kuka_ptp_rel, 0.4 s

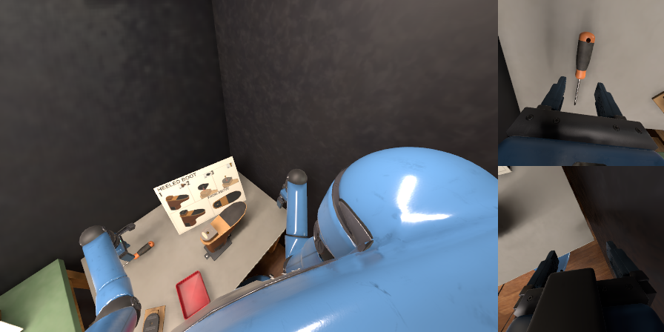R joints 37 -4 116 -1 -106 -36, 353 -425 174, 7 -7 -99, -2 -100 7, 94. L joints 15 23 66 0 -89 87, 554 341 87, 0 0 -100, -98 -21 0, 55. Torso joints 793. Base. Camera 97 -40 935, 56 -33 -76, -51 -86 0

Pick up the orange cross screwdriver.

L: PTP_REL {A1 0.54, A2 1.44, A3 -7.49, A4 0.01, A5 6.01, A6 0.03}
